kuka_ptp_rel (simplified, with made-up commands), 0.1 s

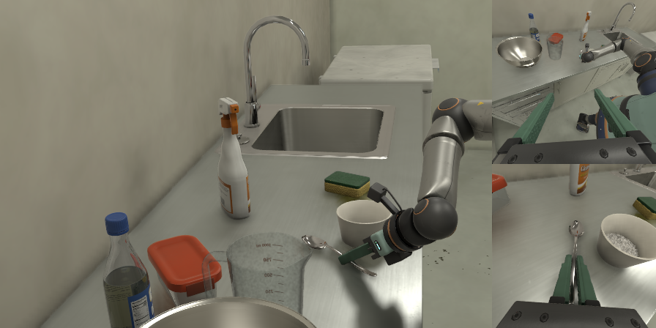R joints 16 80 -41 123 -156 103 121, 335 -531 925, 14 -77 -62, -98 -18 0, 9. L joints 82 43 -37 121 -67 80 19, 333 42 1248, 8 -79 -61, -92 -29 25, 80. Torso joints 377. Camera 954 246 1499, -44 -83 -36, -87 49 -7

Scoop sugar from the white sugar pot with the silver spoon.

R: GRIP(0.0)
